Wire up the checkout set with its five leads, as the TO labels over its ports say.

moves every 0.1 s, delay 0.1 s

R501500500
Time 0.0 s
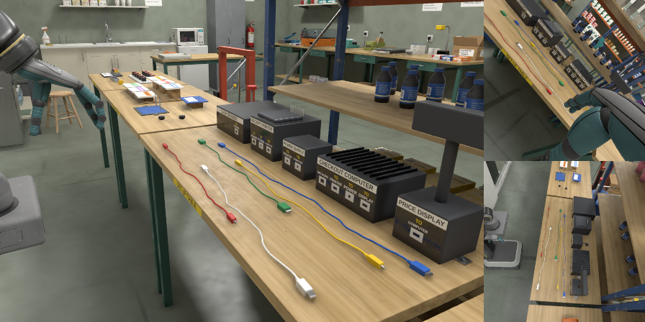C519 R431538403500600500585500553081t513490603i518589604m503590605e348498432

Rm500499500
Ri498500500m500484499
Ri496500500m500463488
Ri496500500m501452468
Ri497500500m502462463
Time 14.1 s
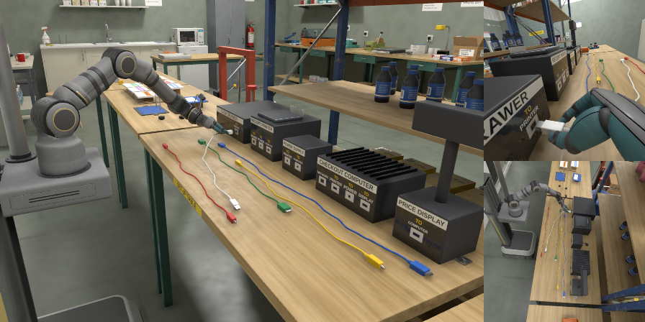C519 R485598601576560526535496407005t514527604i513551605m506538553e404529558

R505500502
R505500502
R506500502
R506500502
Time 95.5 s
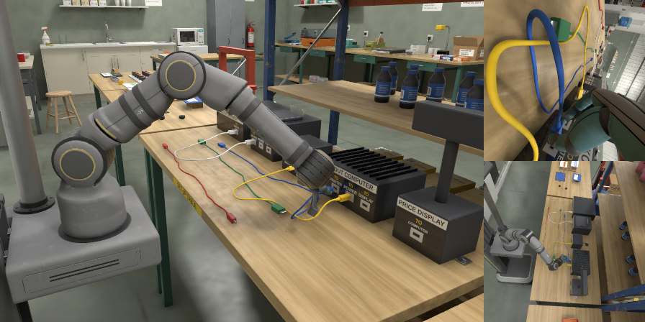C519 R554598470567557547440505580007t513524604i513550605m506538553e476522436

R504500502
R505500502
R506500502
R506500503
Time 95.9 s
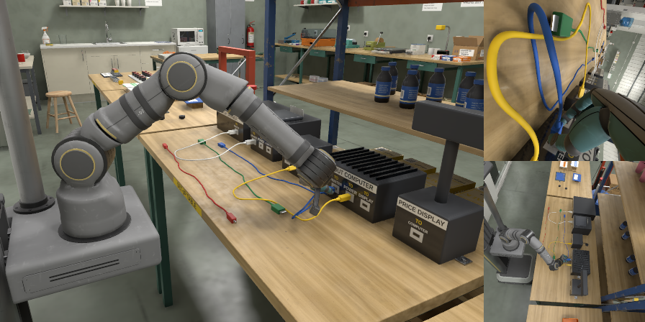C519 R555598471568558546440506580007t513524604i513550605m506538553e476523436

R507499503t501511497i502490497
R506499503t501513496i502488496
Rt501516495i503486495
Rt500518494i502484494
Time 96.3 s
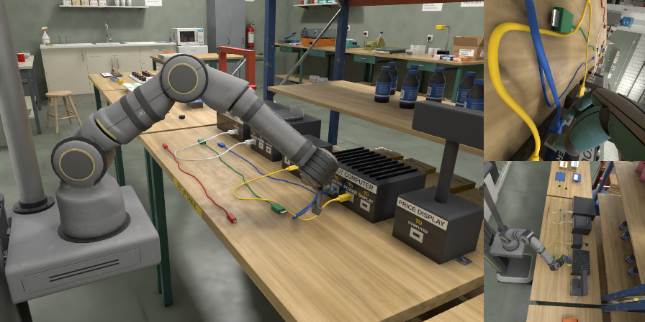C519 R556597471567558546440506580007t514525604i514550605m506538553e477524437

Rt501519493i503482492
Rt501521492i503480491
Rt500521492
hold
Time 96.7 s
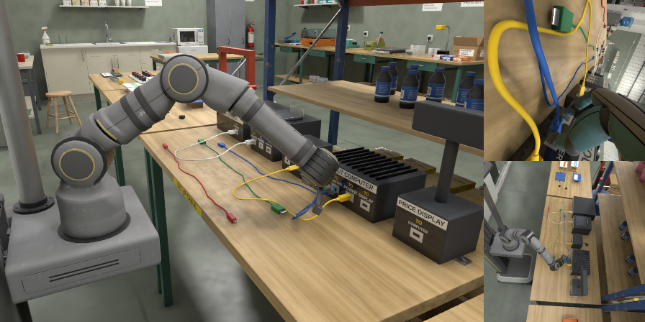C519 R556598471567558546440506580006t515525604i514550605m506538553e477524437

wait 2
R505500503501500500500t501527488i505474487
R506500503t501528487i505473485
R508500504502500501500t501529487i506472485
R509500504502501501500
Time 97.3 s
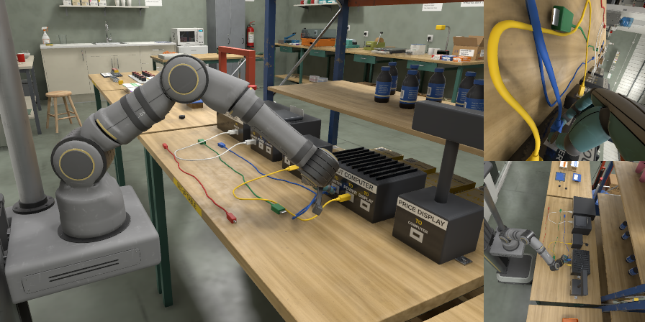C519 R557597471567558546440505580005t515526604i514550605m506538553e477524436

R509500506502503501500
R508500507501506500500
R507501508501507500500
R506501507500507500500
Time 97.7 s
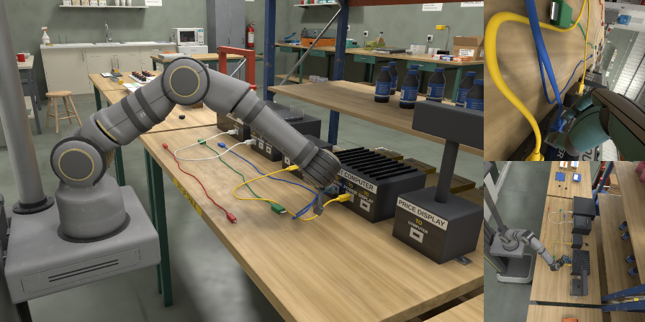C519 R557597471568558545442503582006t514526604i513550605m506538553e477524437

R506501507500506500500
hold
hold
hold
